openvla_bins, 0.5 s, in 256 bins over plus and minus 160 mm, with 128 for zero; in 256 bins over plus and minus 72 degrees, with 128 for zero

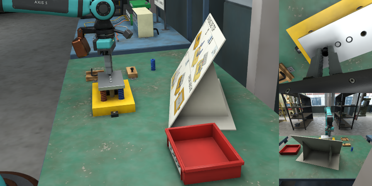R -110 -83 1166, 6 92 39, -8 39 -92, 12. Camera 465, -6 -92 -38

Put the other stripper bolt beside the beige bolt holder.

127 115 124 129 129 128 0
